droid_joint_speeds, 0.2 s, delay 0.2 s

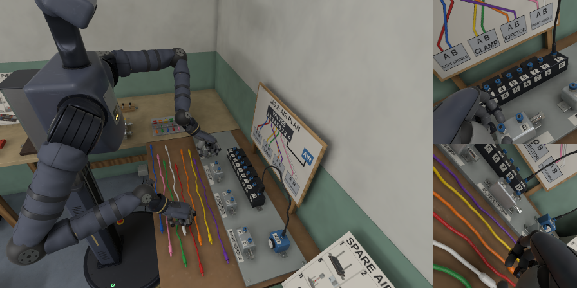R joints -36 26 -8 134 -10 -58 22, 317 -266 43, 9 -20 -97, 99 9 7, 11, tips 17 29 106, 18 65 108, 6 43 74, -10 40 66, -21 39 59. L joints 88 25 -126 116 21 -56 130, 470 11 120, 1 -32 -95, -100 1 -1, 10, tips 17 -29 107, 18 -65 107, 7 -43 74, -10 -40 66, -21 -39 59. Torso joints 785. Base. Camera 304 -762 843, 19 75 -63, 98 -21 4

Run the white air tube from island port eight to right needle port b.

[0.00, 0.01, 0.01, 0.01, 0.01, -0.01, 0.00, 0.89, 0.000, 0.000, 0.000, 0.000, 0.000, 0.000, 0.000, 0.000, 0.000, 0.000, 0.000, 0.000, 0.000, 0.000, 0.000, -0.31, 0.17, -0.03, 0.42, -0.14, -0.89, -0.23, 0.90, 0.000, 0.000, 0.000, 0.000, 0.000, 0.000, 0.000, 0.000, 0.000, 0.000, 0.000, 0.000, 0.000, 0.000, 0.000, -0.005, 0.000, 0.000, 0.00]
